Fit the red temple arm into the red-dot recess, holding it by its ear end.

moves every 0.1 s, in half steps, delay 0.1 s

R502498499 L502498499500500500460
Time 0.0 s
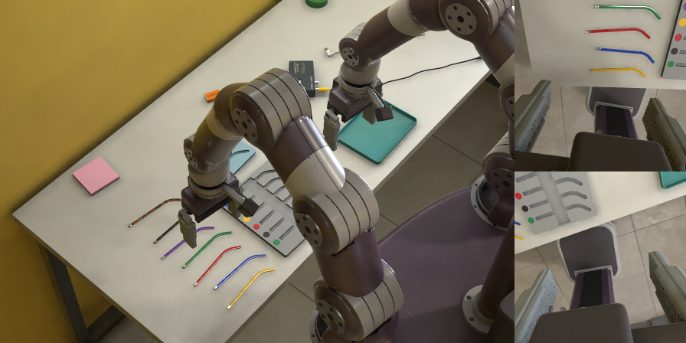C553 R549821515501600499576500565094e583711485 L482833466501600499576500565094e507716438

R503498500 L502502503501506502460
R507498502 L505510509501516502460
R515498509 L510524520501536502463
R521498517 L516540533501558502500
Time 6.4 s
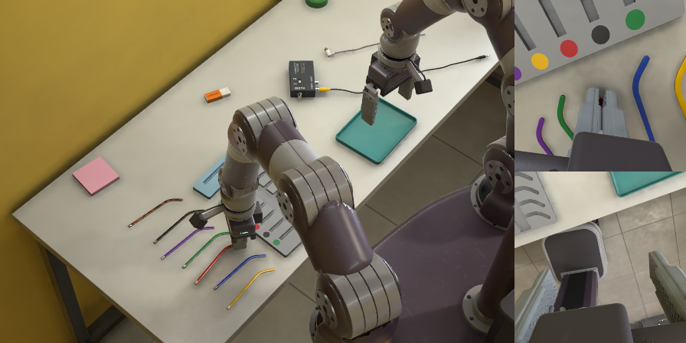C553 R568821531501600499576500565094e591711492 L494883489500600500524500403005e506761466

L500476497
hold
hold
hold
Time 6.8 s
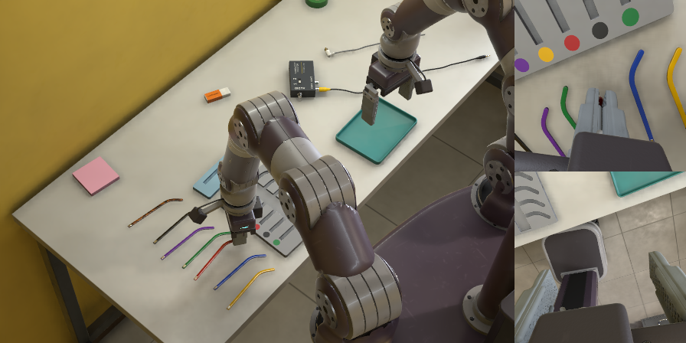C553 R568821531501600499576500565094e591711492 L494879489500600500524500403005e506757465

L511494507503500500500
L522488518503502500500
L541484536500504500500
L559482553502506499500
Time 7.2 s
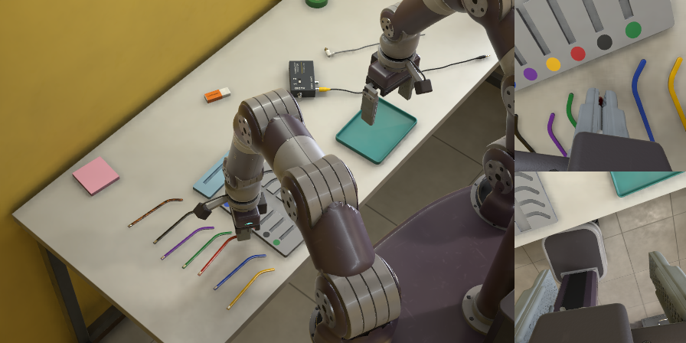C553 R568821531501600499576500565094e591711492 L497878492500600501523501403005e508756466

L567486559503508498500
L568490561503508498500
L568496561502508496500
L568500561500506497500
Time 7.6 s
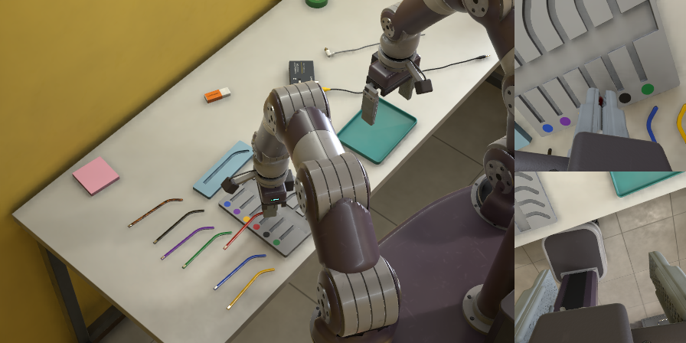C553 R568821531501600499576500565094e591711492 L511876505500600501517501402005e519756471

L567504562502506499500
L564512559502508499500
L553518548502508499500
L539520533
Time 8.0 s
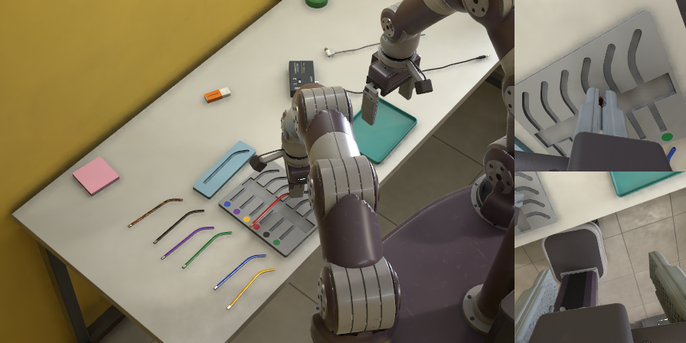C553 R568821531501600499576500565094e591711492 L525878519501600501512501401005e529763476

L525518519502502499500
L513514510502502499500
hold
L502500499
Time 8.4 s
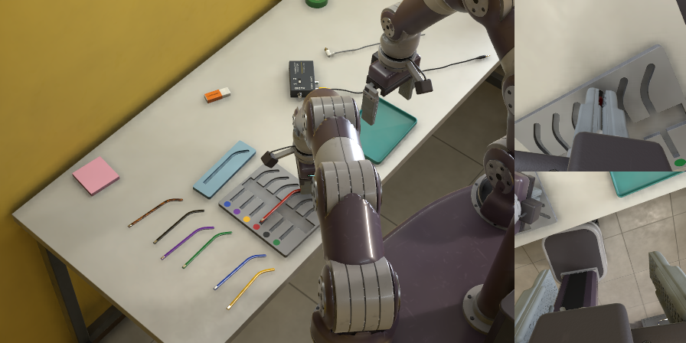C553 R568821531501600499576500565094e591711492 L530882523502600501510501401005e533770477

hold
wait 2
L498502497
L498504497
L498504497
